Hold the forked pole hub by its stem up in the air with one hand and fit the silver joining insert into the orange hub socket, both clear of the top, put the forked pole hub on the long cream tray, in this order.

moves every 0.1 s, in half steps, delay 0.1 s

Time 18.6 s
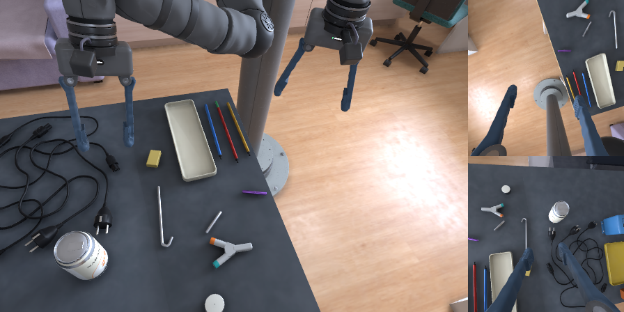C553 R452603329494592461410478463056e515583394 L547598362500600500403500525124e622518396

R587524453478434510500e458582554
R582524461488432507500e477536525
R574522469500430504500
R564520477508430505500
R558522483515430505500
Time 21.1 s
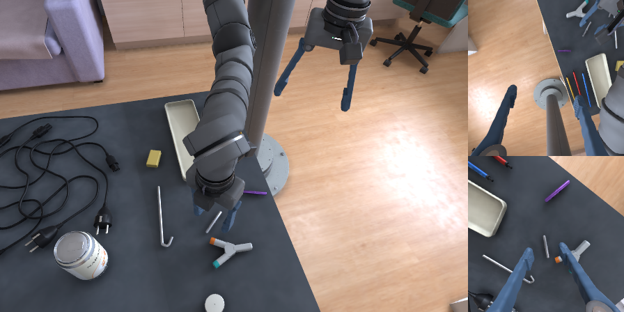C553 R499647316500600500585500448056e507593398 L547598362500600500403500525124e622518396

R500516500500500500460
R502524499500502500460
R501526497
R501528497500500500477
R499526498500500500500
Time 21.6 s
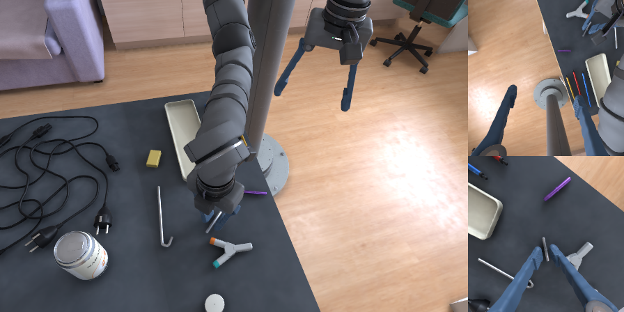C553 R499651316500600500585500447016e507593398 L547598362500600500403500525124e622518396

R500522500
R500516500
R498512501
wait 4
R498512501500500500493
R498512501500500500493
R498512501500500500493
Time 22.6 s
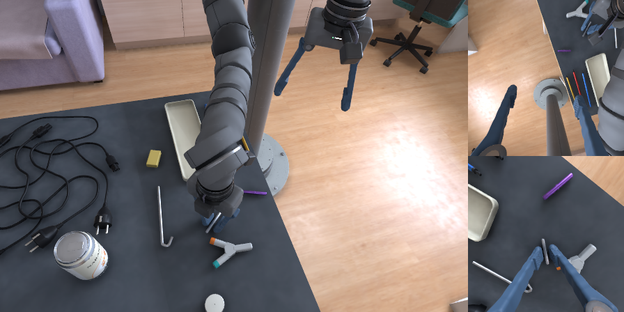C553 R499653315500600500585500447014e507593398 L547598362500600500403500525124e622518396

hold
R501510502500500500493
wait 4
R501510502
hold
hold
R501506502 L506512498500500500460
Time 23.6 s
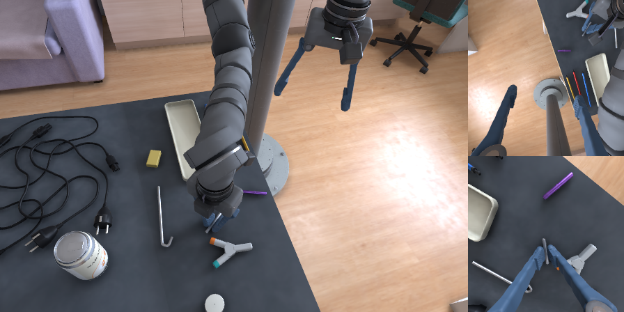C553 R499654315500600500585500447006e507593399 L547598362500600500403500525124e622518396

R501500502 L513526495500500500460
R500492500 L521542492500498500460
R500486500 L523550492
R501486502 L526556490500498500460
R501476502 L526560490500498500460
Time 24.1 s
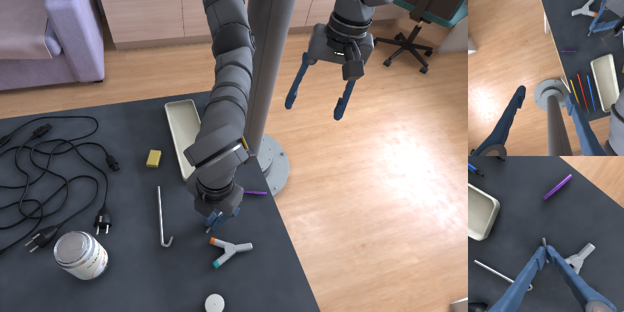C553 R499652315500600500585500447000e507593399 L551605360500600500403500524084e624522396

R506464511500498500500 L528558490500498500460
R506472511 L521542492500498500465
R505484509500498500500
hold
R500500500
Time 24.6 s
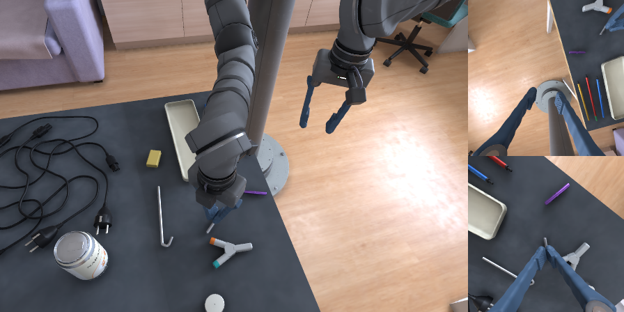C553 R500647317500600499585500448000e508593400 L555614359500600500403500523042e627528396

R500500500
R500500500500500500530
R499498498
R498496494500502500500
R495496493
R495496493
R496498495
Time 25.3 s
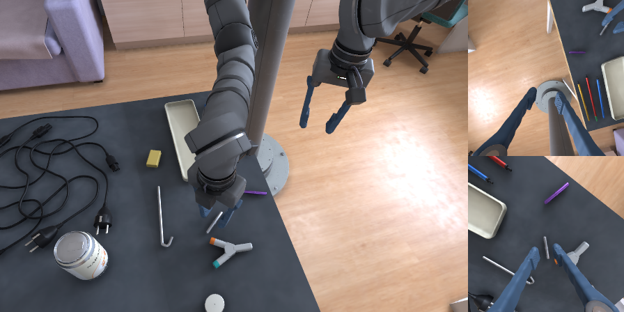C553 R500646316500600500585500448030e508593399 L555614359500600500403500523042e627528396

R499498496
hold
hold
R499506498500502500484
R501514497
R501522497500504500500
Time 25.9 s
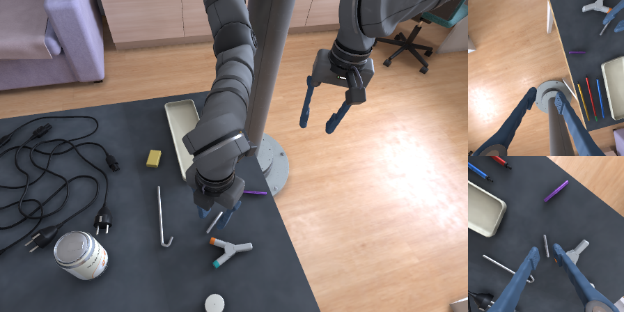C553 R499646316500600500585500447030e508592398 L555614359500600500403500523042e627528396

R501526497
R500528500500504500500
R500526500
R500522500
R500518500
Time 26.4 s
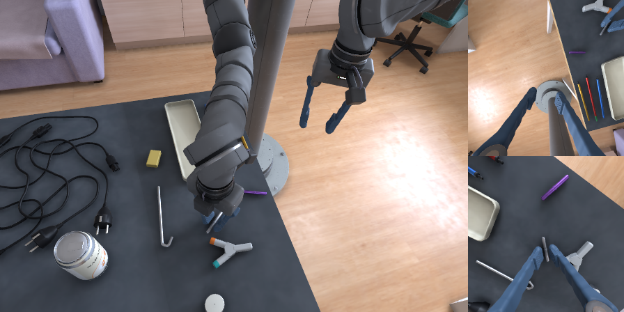C553 R499652315500600500584500445014e507592398 L555614359500600500403500523042e627528396

hold
hold
hold
R500508500500500500493
R500510500
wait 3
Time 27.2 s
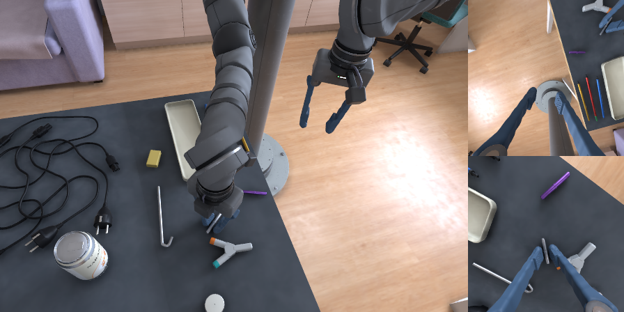C553 R499653315500600500583500445014e507593398 L555614359500600500403500523042e627528396

hold
hold
R501508502500500500497
hold
hold
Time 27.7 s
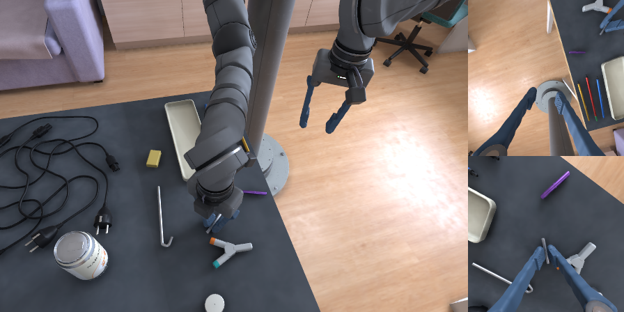C553 R499654315500600500583500445006e507593398 L555614359500600500403500523042e627528396

R501504502 L504510499
R500498500 L509518497
R500490500 L515530494
R501480502 L517534494
R502474506 L517538494500498500500
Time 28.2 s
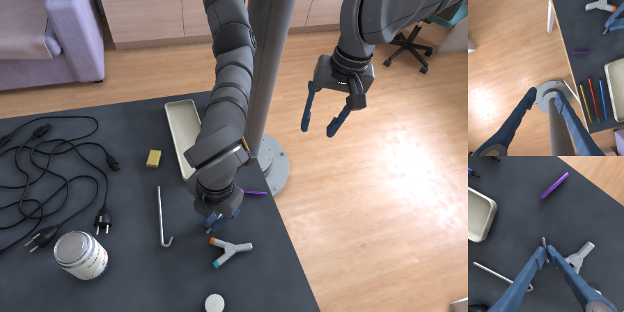C553 R499652315500600500583500445000e507592398 L557617358500600500403500523042e627529396

R505464509500498500507 L517536494
R512456526500492500500 L514530497
R512466526500492500500 L509518497
hold
hold
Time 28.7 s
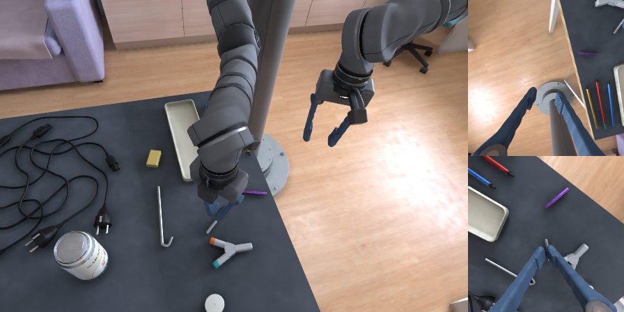C553 R501645319500600499585499448004e510594401 L560624357500600500403500522042e629533397

hold
R498502494500502500526
R494504489
R492506484500504500500
R491504482502504499500
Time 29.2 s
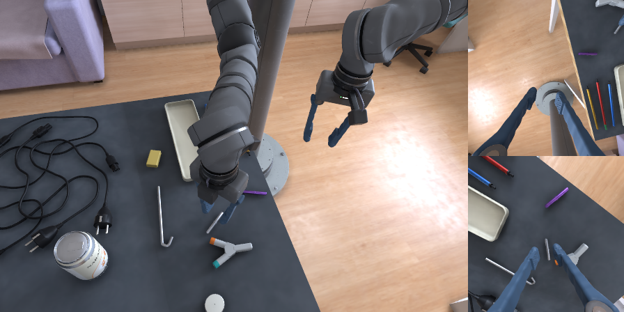C553 R501645318500600499585499447030e510594401 L560624357500600500403500522042e629534397

R492504484
R494502489500504500500
R498502494
hold
hold
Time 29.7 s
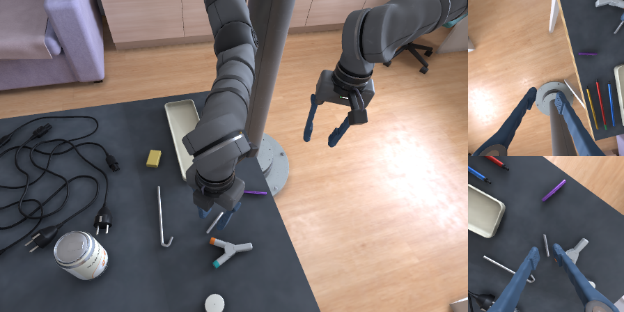C553 R499646315500600500583500445030e508592398 L560624357500600500403500522042e629534397

hold
R500508500500500500484
R502516499500502500500
R502524499
R502526499500504500500
R500526500
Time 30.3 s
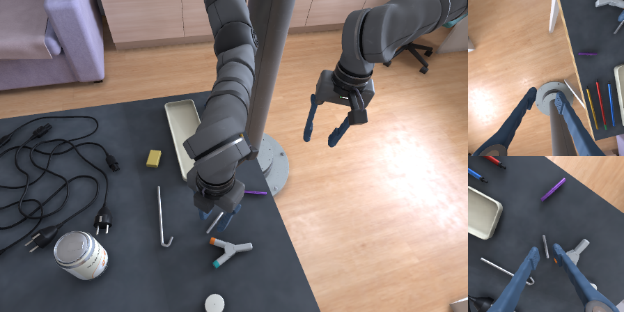C553 R500648315500600500583500444030e508592398 L560624357500600500403500522042e629534397

R500526500
R500522500
R500516500
R500510500
hold
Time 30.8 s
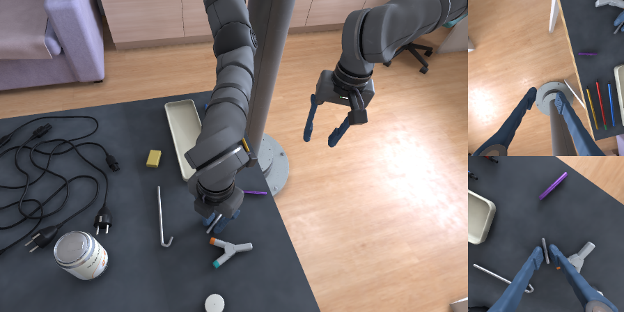C553 R500653315500600500582500443014e508592398 L560624357500600500403500522042e629534397

hold
R500508500500500500493
R500510500
hold
hold
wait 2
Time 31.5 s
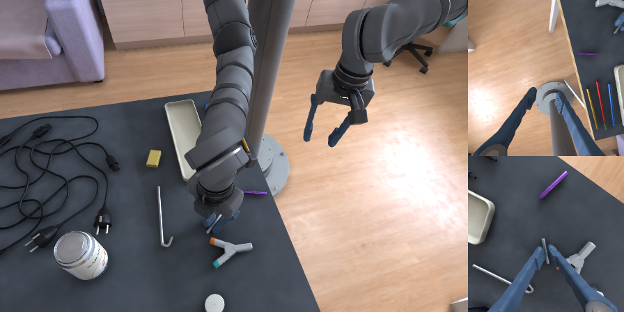C553 R499654315500600500582500443007e507592398 L560624357500600500403500522042e629534397

hold
hold
R501508502500500500496
hold
hold
R503508501500500500509
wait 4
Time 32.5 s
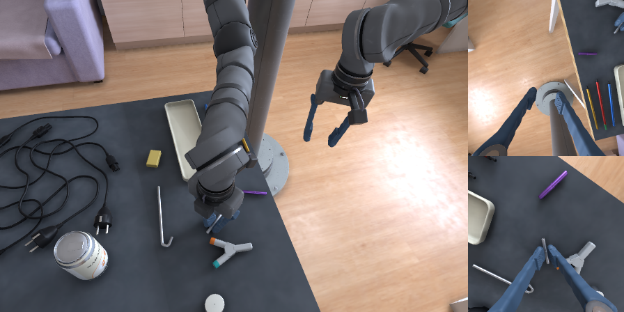C553 R500654315500600499582500443007e508592398 L560624357500600500403500522042e629534397

R501508502
R501508502502500499500
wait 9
R501504502
R501498502
R501490502
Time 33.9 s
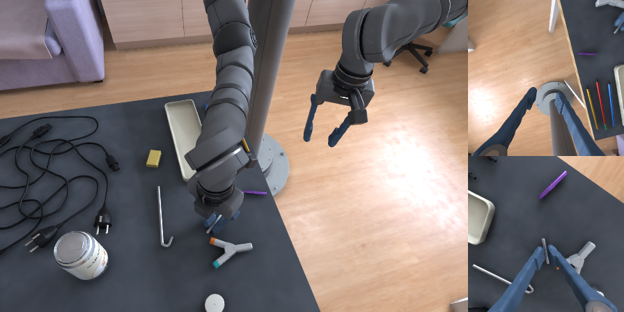C553 R500654315500600500582500443007e507592398 L560624357500600500403500522042e629534397

R501482502
R503472501
R505468507500498500500
R511462524500492500500e507518519
R519462546500484500500e500538536
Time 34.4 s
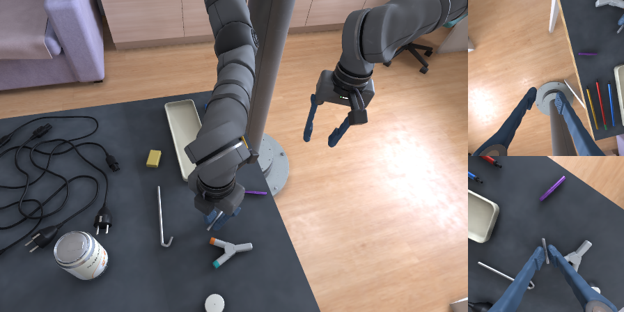C553 R500650315500600500582500443007e509592398 L560624357500600500403500522042e629534397

R531468574500474500500e509554559
R540480598503466501500e506566574
R547500611504462500500e484576585
R550522612504462500500e468576586
R542540597504466499500e455566576
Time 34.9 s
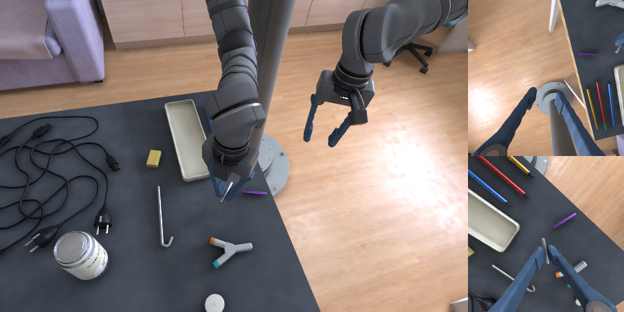C553 R506643332499600498592500460007e510604412 L560624357500600500403500522042e629534397

R535548577504474499500e466550564
R520546548503482497500e475532543
R512538526e486518526
R504522511e492508514
Re496504506
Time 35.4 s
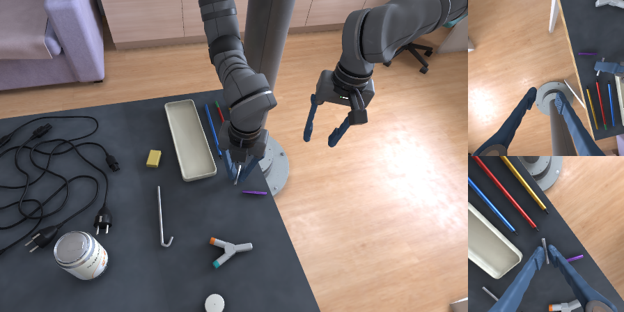C553 R513652347500600500597500478007e503615425 L560624357500600500403500522042e629534397

hold
hold
R500500500500500500515
hold
hold
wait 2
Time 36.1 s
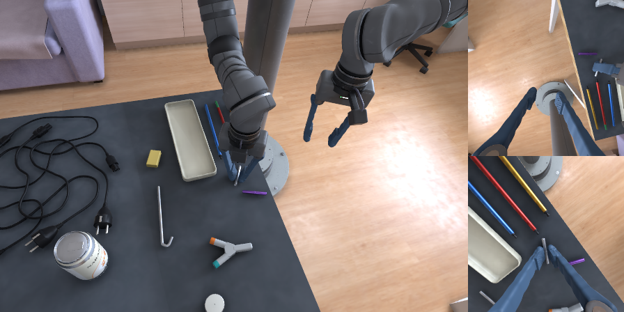C553 R513653347500600500597500478010e503615426 L560624357500600500403500522042e629534397

hold
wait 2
R500480487500510500524
R500456472500522500500
R504434452499538498500
R507428438499550498500
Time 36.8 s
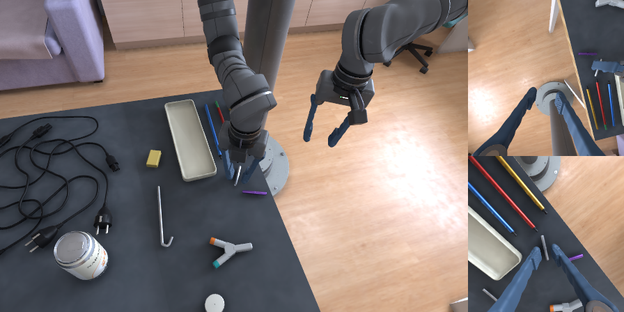C553 R513650345500600500596500473022e503614423 L560624357500600500403500522042e629534397

R507432421499562498500
R507440410499568498500
R506454402497572499500
R510466398495574498500
R510482398495574498500
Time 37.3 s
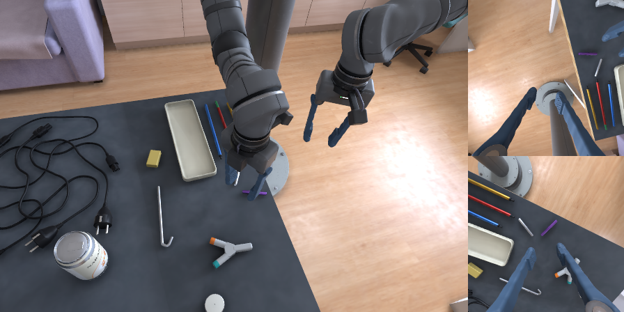C553 R515637328501600500574499433046e507601406 L560624357500600500403500522042e629534397

R508498401495572498500
R508522412494564500500
R508542423494556500500
R508556440494540500500
R504560454494526500500
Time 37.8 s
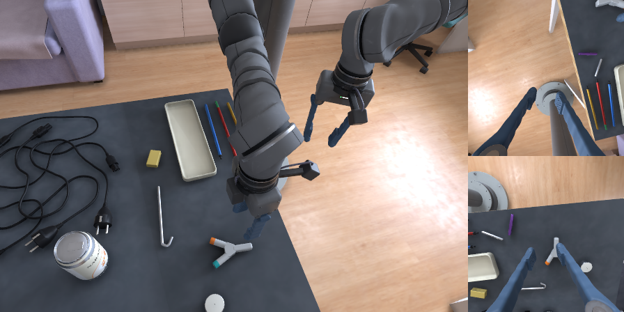C553 R516637308501600497531497405046e510583392 L560624357500600500403500522042e629534397

R503544473496514500500
R501524487
R500508496
hold
hold
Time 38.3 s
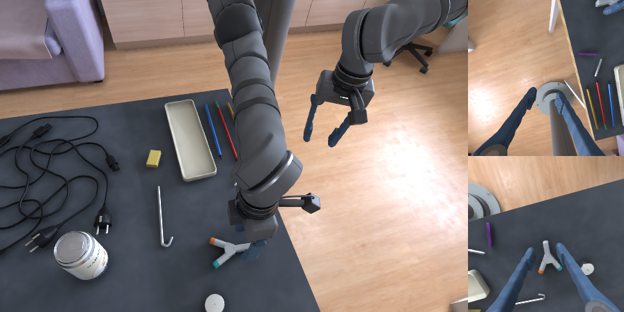C553 R517645302501600496519496402046e508577388 L560624357500600500403500522042e629534397

R500508500498500501482
R499514498
R499524498
R499526498
R500528500
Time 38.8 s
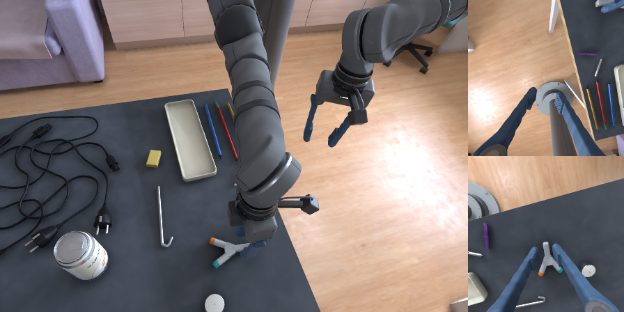C553 R517648302500600495519495402028e508578388 L560624357500600500403500522042e629534397

R500526500
R500522500
R499516498
hold
R500506500
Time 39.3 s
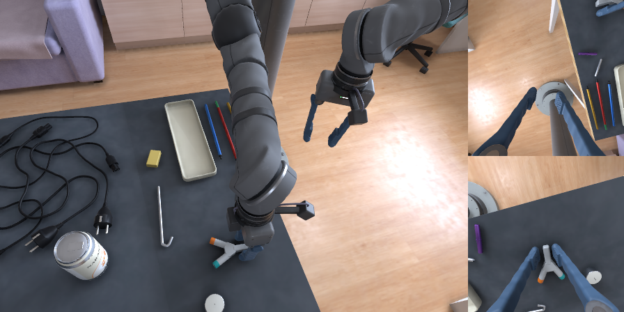C553 R517653302500600495519495402028e507577388 L560624357500600500403500522042e629534397

hold
hold
R500506500500500500472
hold
hold
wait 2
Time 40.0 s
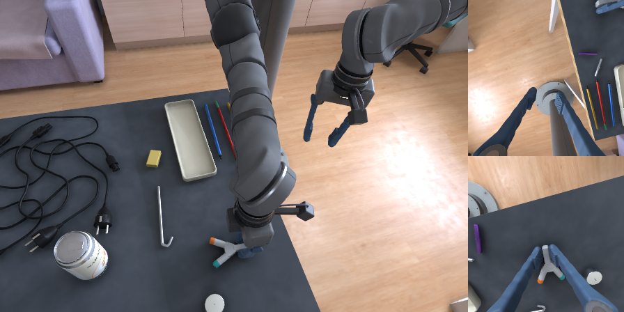C553 R517653302500600495519495402013e507577387 L560624357500600500403500522042e629534397

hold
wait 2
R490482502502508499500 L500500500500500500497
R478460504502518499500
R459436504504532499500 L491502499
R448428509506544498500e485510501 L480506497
